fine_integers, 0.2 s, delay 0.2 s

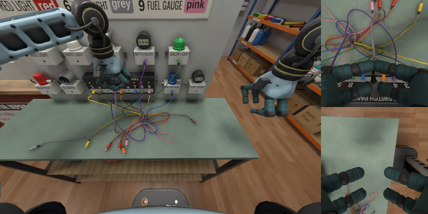R 375 -320 219, -1 0 -100, -100 -4 1, 25, tips 19 -21 109, 19 21 109, -19 21 109, -19 -20 109. L 473 170 232, 3 1 -100, -3 100 1, 0, tips 19 5 109, 19 -7 109, -19 -12 108, -19 11 108. Base. Head 0 48. Camera 132 -3 502, 67 0 -75, 0 -100 0
37514,-32005,21912,22646,-21700,-107,2544,1856,-2107,10885,1857,2057,10892,-1857,2101,10861,-1857,-2026,10893,47252,17028,23236,-458,31115,198,0,1857,455,10876,1857,-700,10891,-1857,-1160,10786,-1857,1113,10761,0,0,0,-11,8383

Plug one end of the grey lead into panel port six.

37503,-31838,21960,22643,-21699,-106,2558,1856,-2174,10869,1857,2074,10866,-1857,2108,10854,-1857,-2022,10903,49032,17093,12234,-320,31124,159,0,1858,-389,10213,1857,564,9908,-1857,-56,9953,-1857,68,9946,-1,0,-2,-25,8374
